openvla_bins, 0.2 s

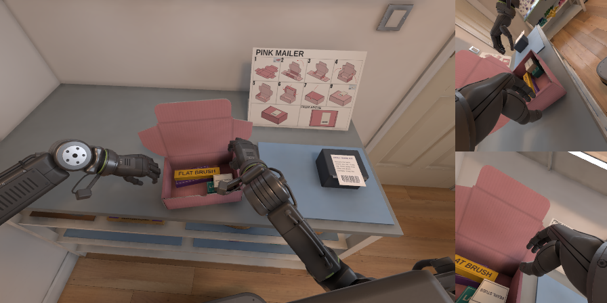R 12 13 586, -30 17 94, 1 -98 18, 29, tips 12 18 105, 18 59 105, 3 60 105, -11 60 102, -23 62 92. L -231 86 598, 4 51 86, -97 21 -8, 25, tips 12 -21 105, 17 -58 105, 3 -59 105, -10 -59 102, -24 -61 91. Base. Head -11 50. Camera 623, 0 -64 -77

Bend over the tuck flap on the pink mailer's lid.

136 104 116 131 106 134 89 128 128 128 128 128 128 128 128 128 128 128 128 128 128 128 139 126 130 153 124 142 80 128 128 128 128 128 128 128 128 128 128 128 128 128 128 128 128 128 128 128 128
